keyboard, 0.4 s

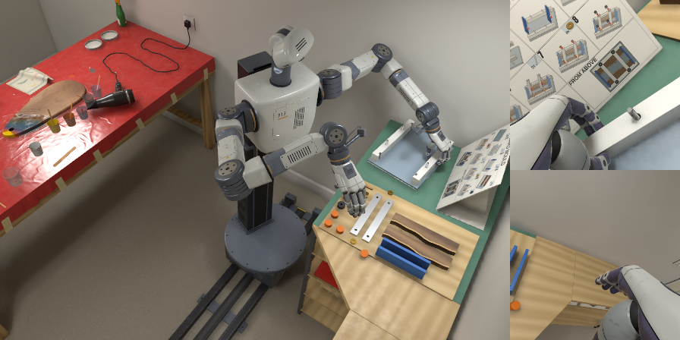R 302 1074 856, 0 100 0, 53 0 -85, 96, tips 15 -12 123, 21 106 124, 4 106 125, -13 107 122, -28 104 102. L 798 1395 1333, -1 100 -1, -74 0 67, 30, tips 15 -25 124, 25 -70 125, 7 -70 125, -10 -43 56, -22 -41 51. Base. Camera 2296, 1 74 67, 100 -1 0

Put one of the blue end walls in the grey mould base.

L> a2 r22 s3 e1 z10 thumb 0 4 0 index -1 -2 0 middle 0 -2 0 ring 0 3 8 little 0 2 7
